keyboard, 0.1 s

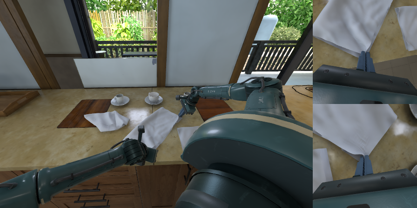R 162 502 622, -32 93 19, -17 -25 95, 2. L -34 495 337, 20 82 54, 95 -2 -32, 2. Head -47 34. Camera 527, 0 55 83, 100 0 0

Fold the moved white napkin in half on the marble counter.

R> f1 x2 L> d1 f1 s1 x2
